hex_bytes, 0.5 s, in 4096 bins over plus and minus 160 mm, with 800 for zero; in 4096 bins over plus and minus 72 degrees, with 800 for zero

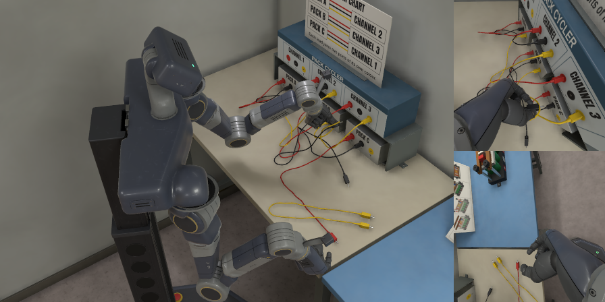R 194 1236 896, 45 44 78, 24 78 -57, 13, tips 15 27 124, 15 67 125, 6 43 74, -10 41 66, -22 39 60. L 288 1243 1426, 71 70 -8, 41 -50 -76, 1, tips 15 -38 124, 16 -62 126, 6 -45 62, -10 -43 55, -22 -42 51. Base. Camera 2266, -4 69 72, 100 6 0

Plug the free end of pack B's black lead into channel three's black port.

7FD7FD7FE800800800DC98008008008008008008008008008008008008008008003A570968083A76C906FFB800800800800800800800800800800800800800800800800800800
